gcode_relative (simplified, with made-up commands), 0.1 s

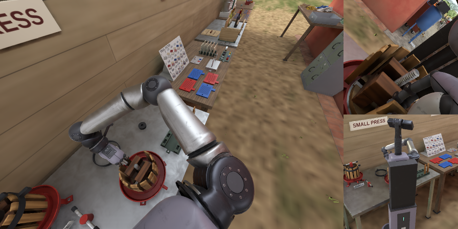R 358 10 200, -2 -5 -100, -96 -29 4, 5, tips 12 29 104, 20 46 106, 5 48 105, -8 36 47. Base. Head -40 52. Camera 109 -49 712, 47 -39 -79, -64 -77 0

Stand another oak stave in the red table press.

G91 G1 X0.0 Y0.0 Z0.0 A0.0 B0.0 C0.0 S8.7
M100 (thumb) 0.0 -1.5 0.1
M100 (index) 0.2 1.3 0.0
M100 (middle) 0.0 1.4 0.0
